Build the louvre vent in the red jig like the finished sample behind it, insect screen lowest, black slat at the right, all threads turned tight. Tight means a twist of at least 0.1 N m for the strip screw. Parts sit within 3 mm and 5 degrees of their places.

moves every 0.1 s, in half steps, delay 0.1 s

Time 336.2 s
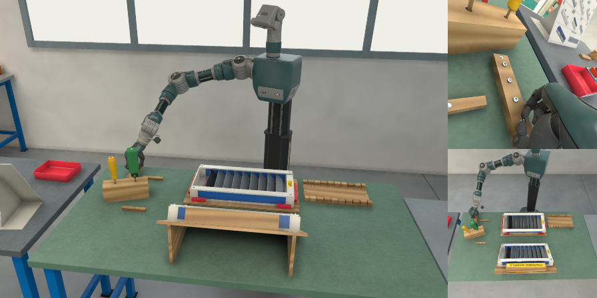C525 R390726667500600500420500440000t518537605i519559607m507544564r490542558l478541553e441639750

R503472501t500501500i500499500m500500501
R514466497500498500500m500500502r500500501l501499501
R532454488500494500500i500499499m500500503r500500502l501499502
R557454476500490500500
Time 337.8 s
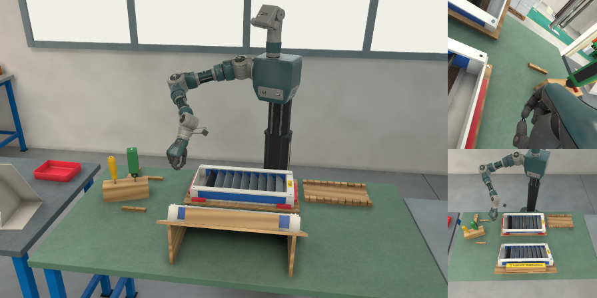C525 R453710638500600500450500413000t518537606i518559607m507544567r490541560l479540554e442641735

R608490453500480500500
R610490452500480500500e517514432
R610490450500480500500e520512428
R608490451500480500500e526512426
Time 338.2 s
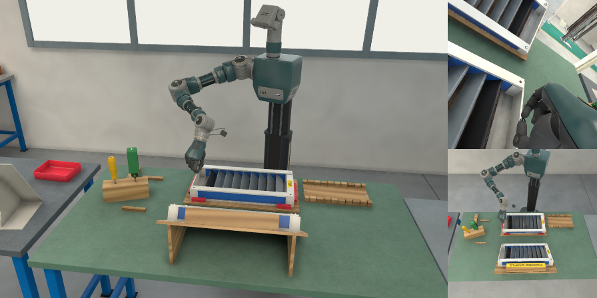C525 R475708628500600500463500407000t518537606i518559607m507544567r490541560l479540554e445644721

R608492453500480500500m500500499l500500499e530514427
R608492453498480501500e536512425
R610494450498480501500e541514423
R610496450500480500500e546512423
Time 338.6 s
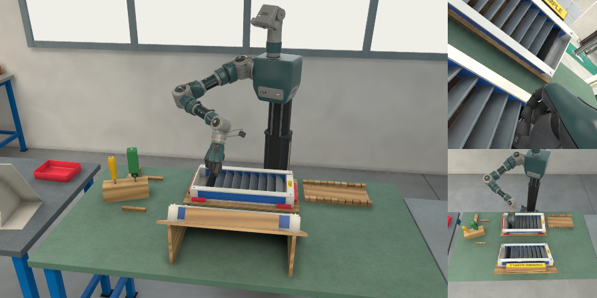C525 R496707618500600500477500403000t518537606i518559607m507544566r490541559l479540554e453647705

R610496452500480500500r500501499l500501500e551510425
R608496453500480500500t500502499e556508428
R608496453499480498500m500500499e559506431
R608496453497480499500i501497499l501500499e564504431
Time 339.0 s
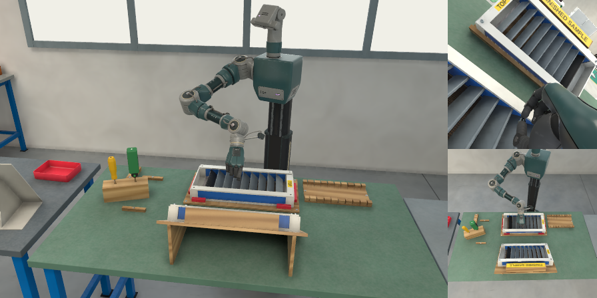C525 R519706608500600501491501400000t518537606i518559607m507544566r490542559l478541554e464649690

R608494453498480501500r500500499
R610496452498480501500t500503499
R610496450500480500500i500497499m500500499
R610496452500480500500e587494442
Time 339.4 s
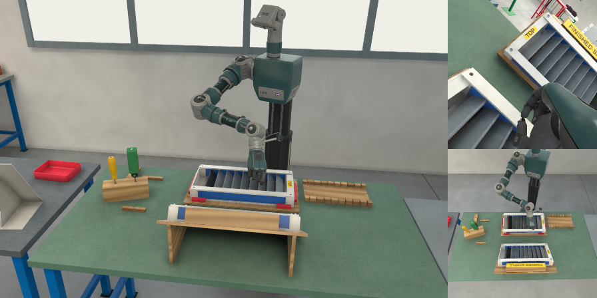C525 R541706598500600500505500400000t518537606i519559607m507544565r490542558l479541553e480649677

R607494454498482501500e589492447
R596496460497484499500e581494459
R574498468499486498500
R545496479
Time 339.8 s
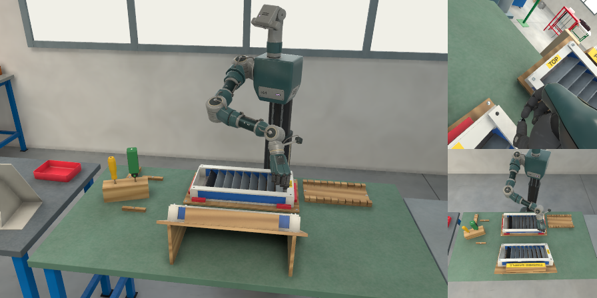C525 R561705588500600500518500402000t518537606i518559607m507544565r490542558l479541553e496648668

R521496492498496501500
R506498500
hold
hold
